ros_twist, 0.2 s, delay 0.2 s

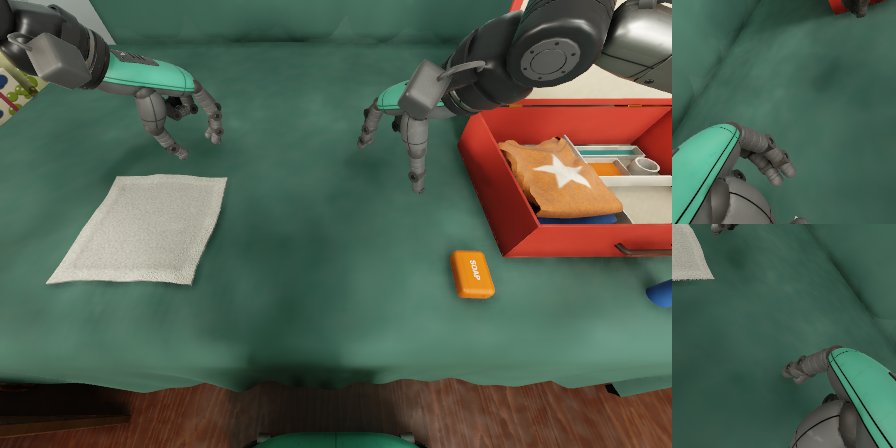R 582 -78 174, 0 0 -100, 83 56 0, 96, tips 15 -11 123, 23 103 125, 7 106 125, -10 40 66, -21 39 59. L 621 213 175, 1 0 -100, -76 65 -1, 37, tips 15 -21 124, 24 -72 125, 6 -73 125, -10 -40 66, -21 -39 60. Base. Head 0 27. Camera 294 2 437, 56 0 -83, 0 -100 0

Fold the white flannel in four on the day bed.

right_twist: {linear: {x: 0.000, y: 0.000, z: 0.000}, angular: {x: 0.00, y: 0.00, z: 0.00}}
right_gripper: {position: 0.096}
right_thumb: {thumb_x: 0.000, thumb_y: 0.000, thumb_z: 0.000}
right_index: {index_x: 0.000, index_y: 0.000, index_z: 0.000}
right_middle: {middle_x: 0.000, middle_y: 0.000, middle_z: 0.000}
right_ring: {ring_x: 0.000, ring_y: 0.000, ring_z: 0.000}
right_little: {little_x: 0.000, little_y: 0.000, little_z: 0.000}
left_twist: {linear: {x: 0.000, y: 0.000, z: 0.000}, angular: {x: 0.00, y: 0.00, z: 0.00}}
left_gripper: {position: 0.036}
left_thumb: {thumb_x: 0.000, thumb_y: 0.000, thumb_z: 0.000}
left_index: {index_x: 0.000, index_y: 0.000, index_z: 0.000}
left_middle: {middle_x: 0.000, middle_y: 0.000, middle_z: 0.000}
left_ring: {ring_x: 0.000, ring_y: 0.000, ring_z: 0.000}
left_little: {little_x: 0.000, little_y: 0.000, little_z: 0.000}
cmd_vel: {linear: {x: 0.002, y: 0.005}, angular: {z: 0.00}}
head: {pan: 0.00, tilt: 0.00}
